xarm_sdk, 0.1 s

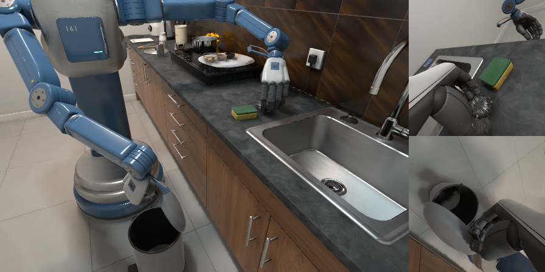R 701 128 589, -50 58 -64, -6 -76 -64, 7, tips 22 61 175, 30 92 178, 6 86 177, -18 84 173, -39 88 155. L 663 662 851, 0 -1 -100, -81 58 -1, 60, tips 21 -25 176, 30 -107 178, 6 -106 178, -18 -101 173, -39 -104 155. Camera 1396 16 1280, -76 36 -54, 43 90 0
right.set_servo_cartesian([700.7, 127.7, 588.5, -135.0, 24.7, 18.1])
right.set_gripper_position(42)
right.move_thumb(21.6, 60.8, 175.3)
right.move_index(29.9, 91.7, 177.5)
right.move_middle(5.7, 85.8, 177.4)
right.move_ring(-17.7, 84.2, 173.0)
right.move_little(-39.4, 87.5, 155.4)
left.set_servo_cartesian([663.1, 662.1, 851.0, -179.6, -0.3, -125.5])
left.set_gripper_position(373)
left.move_thumb(21.4, -25.3, 176.4)
left.move_index(29.9, -106.8, 177.7)
left.move_middle(5.9, -106.0, 177.7)
left.move_ring(-17.5, -101.0, 172.7)
left.move_little(-39.1, -104.1, 155.3)

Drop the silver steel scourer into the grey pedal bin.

right.set_servo_cartesian([700.9, 127.7, 588.6, -135.0, 24.7, 18.1])
right.set_gripper_position(0)
right.move_thumb(21.6, 63.7, 174.1)
right.move_index(29.8, 89.0, 177.1)
right.move_middle(5.8, 84.1, 176.9)
right.move_ring(-17.7, 84.1, 173.0)
right.move_little(-39.3, 88.2, 155.4)
left.set_servo_cartesian([663.9, 662.4, 853.1, -179.6, -0.3, -125.5])
left.set_gripper_position(276)
left.move_thumb(21.5, -35.0, 175.4)
left.move_index(29.8, -101.2, 177.0)
left.move_middle(5.9, -102.7, 177.0)
left.move_ring(-17.5, -100.6, 172.7)
left.move_little(-39.1, -103.0, 155.2)
